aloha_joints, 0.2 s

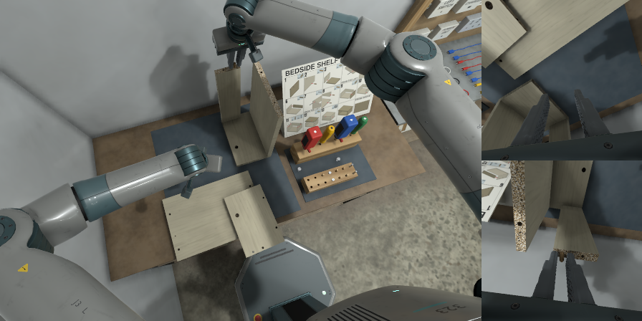R joints 90 1 -87 51 74 -81 51, 825 25 1206, 31 0 -95, 0 100 0, 16. L joints 90 45 -117 116 57 -53 59, 596 201 1033, 31 -14 -94, 42 91 0, 45. Torso joints 928. Base. Camera 292 183 1810, 33 -11 -94, -31 -95 0
[1.564, 0.778, -2.050, 2.019, 1.003, -0.932, 1.034, 0.35, 1.566, 0.019, -1.512, 0.899, 1.286, -1.409, 0.893, 0.12, 0.928, 0.000, 0.000, 0.000]

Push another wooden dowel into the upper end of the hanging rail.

[1.565, 0.780, -2.049, 2.024, 1.002, -0.934, 1.036, 0.35, 1.569, 0.023, -1.510, 0.909, 1.287, -1.414, 0.899, 0.15, 0.928, 0.000, 0.000, 0.000]
